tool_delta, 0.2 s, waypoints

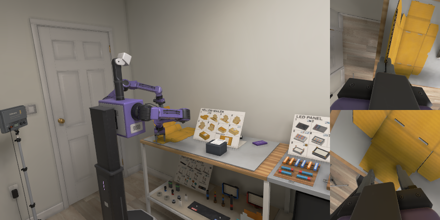R -83 628 1760, -1 95 32, 100 0 4, 64. L -59 405 2034, 10 98 15, 73 2 -68, 7. Base. Camera 655, -1 20 98, 100 6 0

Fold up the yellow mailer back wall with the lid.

R497500509501499500501 L501517506540499507493 B500500499
